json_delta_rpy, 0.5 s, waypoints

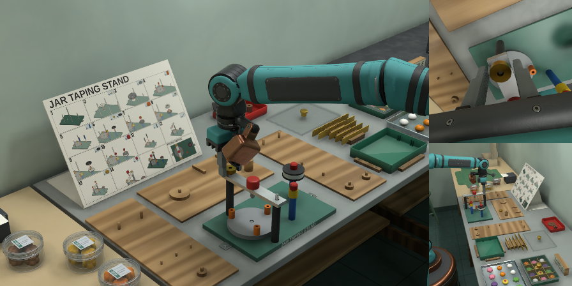R 622 60 137, 0 -1 -100, -31 -95 1, 37. Base. Camera -201 1247 997, 52 -71 -48, -81 -59 0

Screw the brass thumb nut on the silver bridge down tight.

{"arm": {"position": {"x": -0.5, "y": 0.1, "z": -0.5}, "rotation": {"roll": 0.0, "pitch": 0.0, "yaw": -18.4}, "grip": 0.00}}
